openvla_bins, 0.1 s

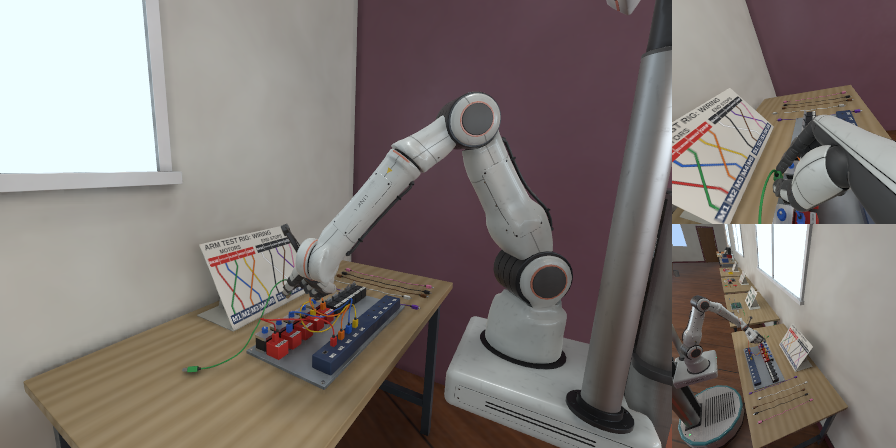R -132 188 934, -63 55 54, 59 -11 80, 0, tips 18 51 176, 24 81 178, 9 64 89, -14 61 79, -31 59 72. Base. Camera 533, 2 -98 -19

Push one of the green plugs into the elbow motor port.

135 142 132 124 132 128 1 128 128 128 128 128 128 128 128 128 128 128 128 128 128 128 128 128 128
